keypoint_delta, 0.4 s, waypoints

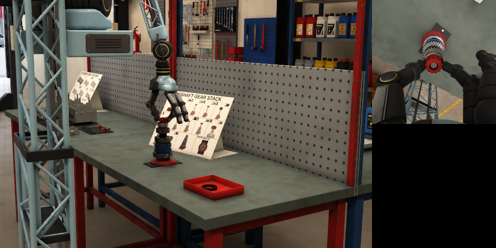R -95 340 2134, 0 100 -1, 89 0 -45, 31, tips 0 -29 175, 30 94 176, 0 26 178, -30 95 176. Camera 544, 0 17 99, 100 -1 0

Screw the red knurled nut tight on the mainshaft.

R499500500499500508502499495t500499500i500500500m500501500r500500500
